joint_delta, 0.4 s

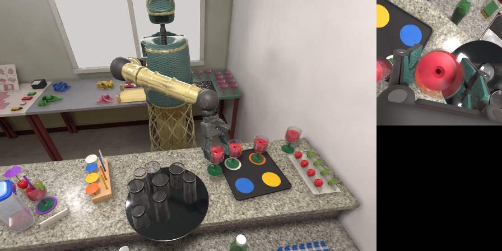R joints 113 2 69 61 -73 -67 35, 952 184 1308, 35 13 -93, 36 -93 0, 71. Torso joints 808. Base. Camera 1573 9 1954, -79 7 -61, 11 99 -2

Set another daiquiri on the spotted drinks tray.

R434401528347512505349493
